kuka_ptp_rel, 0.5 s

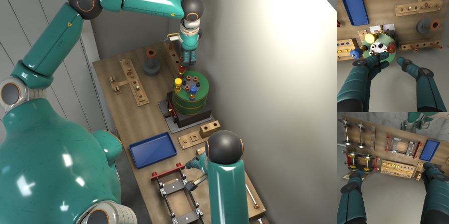R joints 126 98 -73 120 128 -109 -34, 294 -302 405, 1 -1 -100, 0 100 -1, 126, tips 0 -75 146, 12 74 147, -12 74 147. L joints 134 40 -122 67 -42 78 101, 556 115 294, 0 1 -100, 42 91 1, 16, tips 0 17 145, 12 -16 147, -12 -16 147. Torso joints 472. Base. Camera 30 -445 1277, 31 38 -87, 80 -61 2

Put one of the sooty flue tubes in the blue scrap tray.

R: PTP_REL {A1 0.03, A2 -0.08, A3 0.01, A4 0.01, A5 0.02, A6 0.00, A7 0.09}
L: PTP_REL {A1 2.28, A2 -11.67, A3 -7.46, A4 -8.21, A5 10.61, A6 -1.05, A7 44.23}
